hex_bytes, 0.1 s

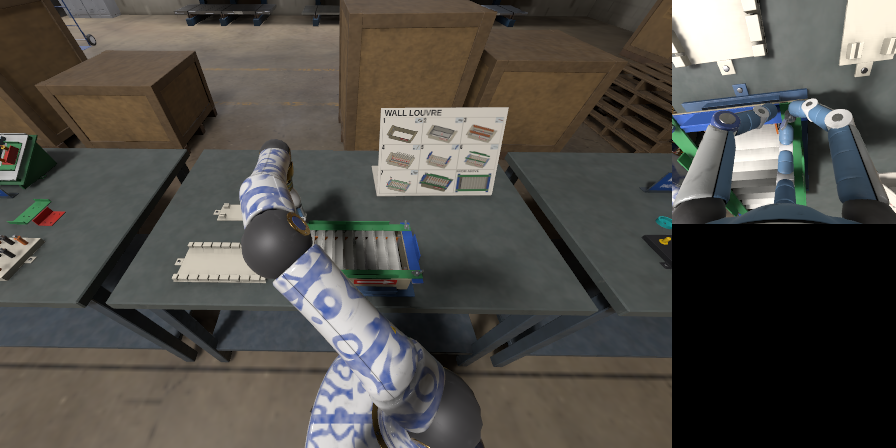R -146 600 527, -1 100 0, 61 0 79, 21, tips 0 -18 147, 17 5 146, -15 12 147. Base. Head 0 49. Camera 1543, 0 75 66, 100 0 0

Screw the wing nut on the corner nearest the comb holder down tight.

8007FE7F37FA7FB6FBDA38008008007F28188018007EB7FF800800800800800
